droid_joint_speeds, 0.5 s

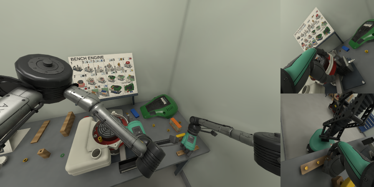R joints 55 41 -91 53 106 -79 -142, 380 -324 13, 4 -6 -100, -84 54 -7, 9, tips 17 29 107, 18 64 108, 6 43 74, -10 41 66, -22 39 59. L joints 101 7 -121 127 47 -107 143, 349 22 274, 31 16 -94, -88 -32 -34, 69, tips 15 -5 124, 24 -89 126, 6 -89 125, -10 -40 66, -21 -39 60. Torso joints 389. Base. Head 0 35. Camera 95 0 703, 81 0 -59, 0 -100 0

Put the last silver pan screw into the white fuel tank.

[0.01, 0.05, -0.01, 0.10, -0.03, 0.04, 0.07, 0.90, 0.000, 0.000, 0.000, 0.000, 0.000, 0.000, 0.000, 0.000, 0.000, 0.000, 0.000, 0.000, 0.000, 0.000, 0.000, 0.00, 0.00, 0.00, 0.00, 0.00, 0.00, 0.00, 0.28, 0.000, 0.000, 0.000, 0.000, 0.000, 0.000, 0.000, 0.000, 0.000, 0.000, 0.000, 0.000, 0.000, 0.000, 0.000, 0.000, 0.000, 0.000, 0.000, 0.00, 0.00]
